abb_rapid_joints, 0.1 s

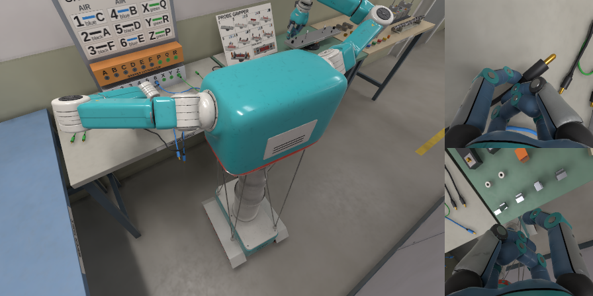R joints 62 95 -36 114 -75 94 19, 400 -404 1118, 19 7 -98, -92 -33 -20, 0, tips 0 16 97, 15 0 123, 0 -16 71, -15 0 123. L joints 56 83 -75 130 -130 90 131, 375 446 888, 24 48 -84, 36 76 54, 0, tips 0 -17 96, 5 0 118, 0 15 71, -4 0 118. Torso joints 448. Base. Camera -424 404 1597, 55 -29 -78, -45 -89 1
T_ROB_R: MoveAbsJ [61.7,95.1,-36.2,113.6,-74.7,93.7,19.0], vmax, fine, tool0;
T_ROB_R: g_MoveTo 0.0;
T_ROB_R: Set_thumb [0.0,16.4,96.7];
T_ROB_R: Set_index [15.4,0.0,123.0];
T_ROB_R: Set_middle [0.0,-16.0,71.2];
T_ROB_R: Set_ring [-15.4,0.0,123.0];
T_ROB_L: MoveAbsJ [55.6,83.1,-75.4,129.8,-130.4,90.2,130.6], vmax, fine, tool0;
T_ROB_L: g_MoveTo 0.0;
T_ROB_L: Set_thumb [0.0,-17.0,96.3];
T_ROB_L: Set_index [4.5,0.0,118.2];
T_ROB_L: Set_middle [0.0,15.2,71.5];
T_ROB_L: Set_ring [-3.7,0.0,118.5];
Set_torso [447.9];
Set_base [0.0,0.0,0.0];

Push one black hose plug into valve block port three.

T_ROB_R: MoveAbsJ [61.7,95.1,-36.2,113.7,-74.6,93.6,19.0], vmax, fine, tool0;
T_ROB_R: Set_thumb [0.0,23.4,84.5];
T_ROB_R: Set_index [15.3,0.0,123.0];
T_ROB_R: Set_middle [0.0,-16.7,77.7];
T_ROB_R: Set_ring [-15.3,0.0,123.0];
T_ROB_L: MoveAbsJ [53.1,81.3,-76.4,128.4,-133.1,89.6,132.9], vmax, fine, tool0;
T_ROB_L: Set_thumb [0.0,-23.8,84.8];
T_ROB_L: Set_index [-6.3,0.0,110.9];
T_ROB_L: Set_middle [0.0,16.6,77.0];
T_ROB_L: Set_ring [7.0,0.0,111.1];
